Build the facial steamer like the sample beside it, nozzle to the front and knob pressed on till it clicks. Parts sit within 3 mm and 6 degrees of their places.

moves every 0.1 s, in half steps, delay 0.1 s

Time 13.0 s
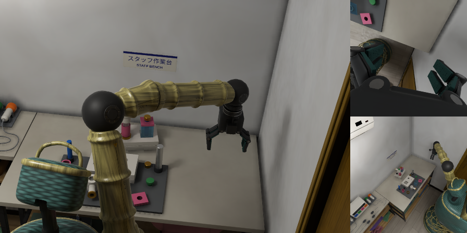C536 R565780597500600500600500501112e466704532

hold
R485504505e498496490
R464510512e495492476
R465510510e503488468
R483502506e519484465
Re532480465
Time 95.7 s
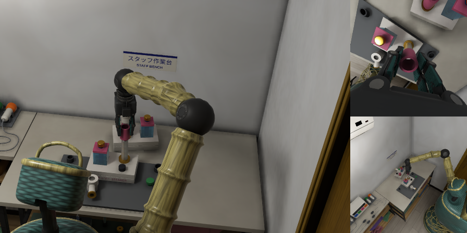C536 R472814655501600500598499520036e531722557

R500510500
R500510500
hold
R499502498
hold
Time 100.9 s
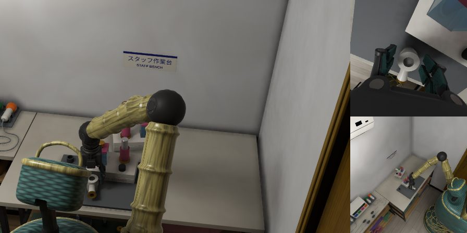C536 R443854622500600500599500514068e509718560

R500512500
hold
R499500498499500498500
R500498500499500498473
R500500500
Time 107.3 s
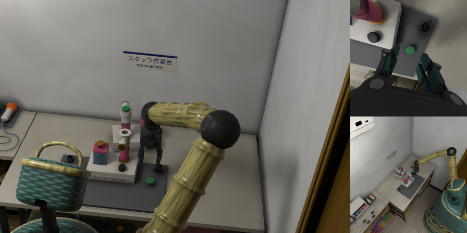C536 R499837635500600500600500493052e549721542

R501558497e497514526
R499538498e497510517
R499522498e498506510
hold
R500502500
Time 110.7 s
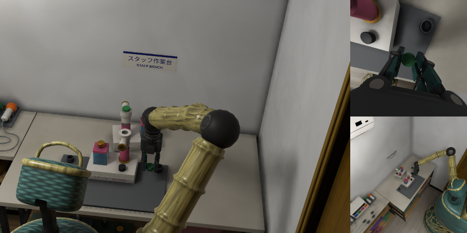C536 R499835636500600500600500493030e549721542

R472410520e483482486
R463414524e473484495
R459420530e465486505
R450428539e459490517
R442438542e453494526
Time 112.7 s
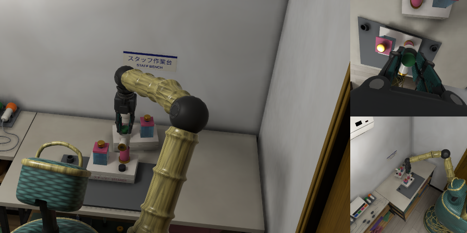C536 R472811655500600500600500493030e526718554

R500522500
R500526500
R500528500499500498500
R500524500
hold
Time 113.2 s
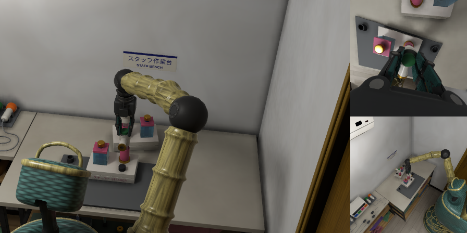C536 R472813655501600500600499493030e526719555

R501514502e507506506
R501506502
R501500502
R500494500
R500496500
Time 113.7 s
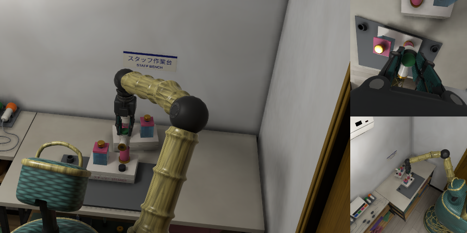C536 R472813656501600500600499493030e527719555

R499500498
hold
hold
R500498500500500500515
hold
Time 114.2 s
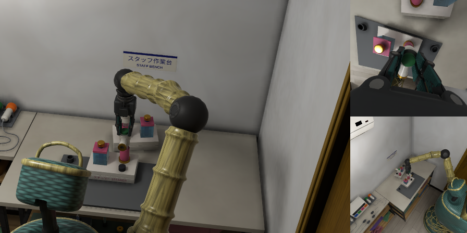C536 R472813655501600500600499493035e526719555

hold
hold
hold
hold
R498482501
R498460496500500500514
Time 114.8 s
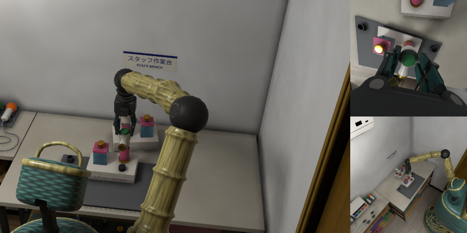C536 R472813655501600500600499493045e526719555

R497436484
R495424469500500500524e507478462
R491426458e510476456
R491440451500500500507e508476455
R491454456
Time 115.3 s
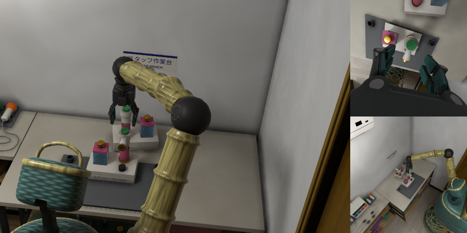C536 R470794647501600500600499493079e528712544

R492466464
R495478476
R497488484
hold
hold
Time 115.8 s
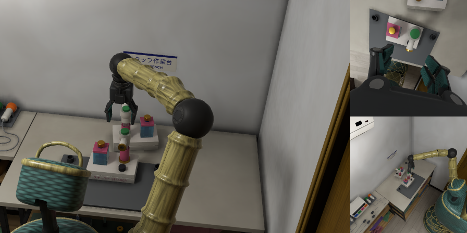C536 R469788641501600500600499493078e528710538

hold
hold
hold
hold
hold
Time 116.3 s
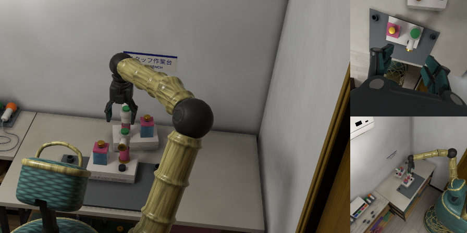C536 R469788641501600500600499493078e528710538

hold
hold
hold
hold
hold
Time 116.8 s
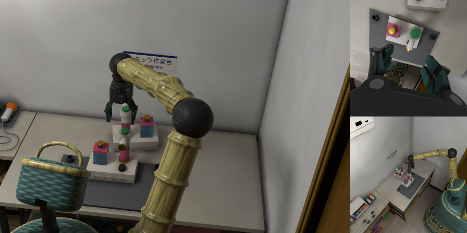C536 R469788641501600500600499493078e528710538

done
